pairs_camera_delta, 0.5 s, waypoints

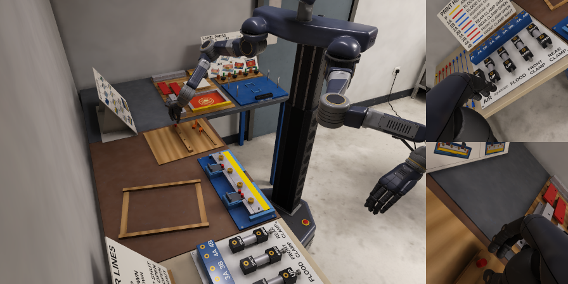R -207 -125 1735, 2 80 60, -62 -47 63, 23, tips 15 28 124, 24 66 125, 6 66 125, -10 40 66, -22 39 59. L 536 181 983, 1 80 60, 91 -26 33, 96, tips 15 12 123, 21 -106 124, 4 -106 125, -13 -107 122, -28 -104 102. Base. Camera 1014, -1 -80 -60

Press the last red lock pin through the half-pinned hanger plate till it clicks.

R: position x=-2 y=+14 z=+9 grip=+1 thumb thumb_x=+0 thumb_y=+0 thumb_z=+0 index index_x=+0 index_y=+0 index_z=+0 middle middle_x=+0 middle_y=+0 middle_z=+0 ring ring_x=+0 ring_y=+0 ring_z=+0 little little_x=+0 little_y=+0 little_z=+0 | L: position x=+0 y=+0 z=+0 rotation rx=+0.0 ry=+0.0 rz=+0.0
